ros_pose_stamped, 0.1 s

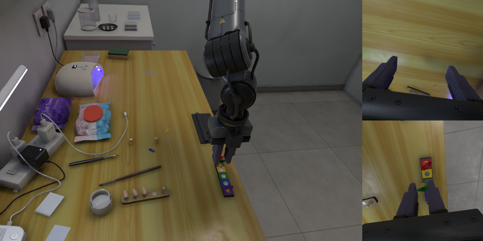R 306 -205 68, 0 0 -100, -100 -2 0, 22. L 434 168 116, 12 0 -99, 0 100 0, 94. Base. Camera 512 207 540, -16 -76 -63, -99 16 7
right_pose: {position: {x: 0.3060, y: -0.2046, z: 0.0684}, orientation: {x: -0.713, y: 0.701, z: 0.000, w: 0.001}}
right_gripper: {position: 0.0219}
left_pose: {position: {x: 0.4338, y: 0.1676, z: 0.1158}, orientation: {x: 0.000, y: 0.998, z: 0.002, w: 0.059}}
left_gripper: {position: 0.0940}
base: {forward: 0.0000, left: 0.0000, turn_left: 0.000}

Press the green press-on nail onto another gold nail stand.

right_pose: {position: {x: 0.2961, y: -0.1923, z: 0.0684}, orientation: {x: -0.695, y: 0.719, z: 0.000, w: 0.001}}
right_gripper: {position: 0.0153}
left_pose: {position: {x: 0.4342, y: 0.1673, z: 0.1158}, orientation: {x: 0.000, y: 0.998, z: 0.001, w: 0.060}}
base: {forward: 0.0000, left: -0.0002, turn_left: 0.000}
